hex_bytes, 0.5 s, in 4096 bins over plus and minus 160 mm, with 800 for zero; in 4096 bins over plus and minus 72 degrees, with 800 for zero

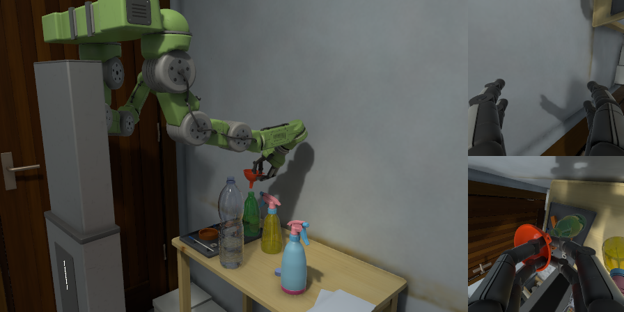R 102 406 1444, -51 78 37, 62 63 -46, 0, tips 18 -4 146, 18 10 146, -18 9 146, -18 -7 146. L -219 171 1750, 66 58 48, -49 82 -30, 126, tips 18 74 147, 18 -74 147, -18 -74 147, -18 74 147. Base. Camera 681, 0 22 98, 100 1 0

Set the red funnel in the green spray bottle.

7FB7C48338207F87EFFFF800800800800800800800800800800800800800800800800800800000800800800800800800800800800800800800800800800
